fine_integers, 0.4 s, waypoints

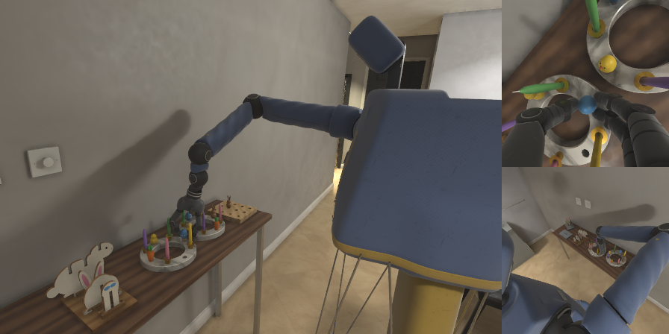R 778 40 67, 28 4 -96, -77 -58 -25, 22, tips 0 -21 176, 15 24 178, -15 23 178. Base. Camera 138 944 659, 34 -90 -26, -93 -36 3
77798,4031,6719,-26328,13431,-3397,2197,0,-2136,17635,1517,2363,17766,-1517,2258,17766,0,0,0

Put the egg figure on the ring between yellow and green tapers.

77839,4046,6524,-26334,13432,-3409,703,0,-1673,17535,1517,1960,17662,-1517,1866,17662,1,0,0
